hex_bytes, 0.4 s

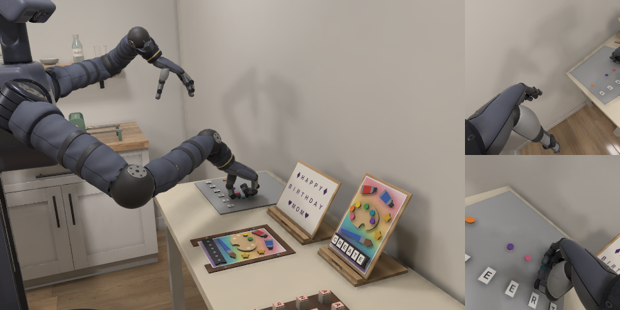R 16 493 1163, 0 100 0, 94 0 35, 3, tips 18 33 106, 18 60 108, 7 43 74, -10 40 66, -21 39 60. L -208 215 1455, 0 100 0, -95 0 -30, 96, tips 15 12 123, 21 -106 124, 4 -106 125, -13 -107 122, -28 -104 102. Camera 495, -1 29 96, 100 4 0

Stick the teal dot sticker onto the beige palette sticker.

7FB80B8037F57F77F2FCE8007EE7F48077EC7F48017FD7F48008008007FF8007F3800800800800800800000800800800800800800800800800800800800800800800
